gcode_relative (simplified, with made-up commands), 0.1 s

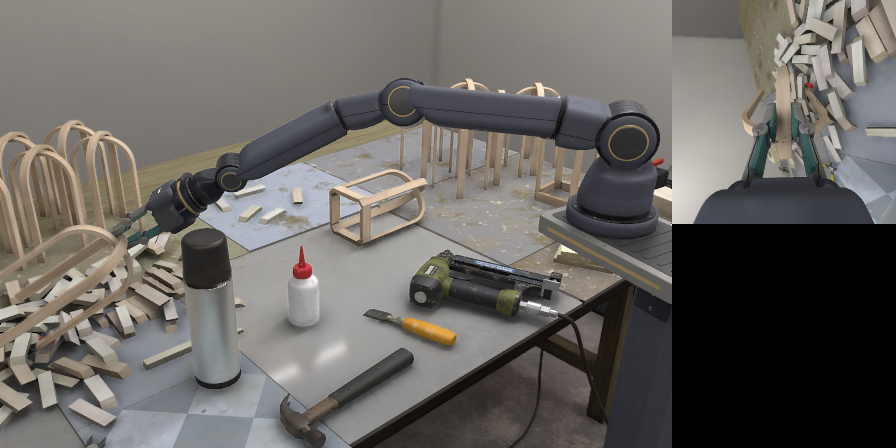R 553 655 209, 41 76 -51, -16 -49 -86, 17. Camera -546 820 736, 80 -42 -44, -47 -88 -1

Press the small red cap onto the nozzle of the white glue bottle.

G91 G1 X0.5 Y-1.2 Z0.6 A0.0 B0.0 C0.0 S0.3
